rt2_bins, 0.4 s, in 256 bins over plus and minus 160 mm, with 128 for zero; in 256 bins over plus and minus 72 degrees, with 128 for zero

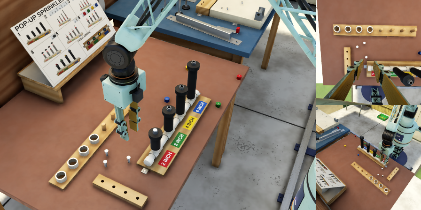R 738 132 178, -1 -1 -100, -12 -99 1, 41. Camera 252 834 1109, 34 -64 -69, -88 -47 0

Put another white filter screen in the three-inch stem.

0 168 166 82 128 128 118 195
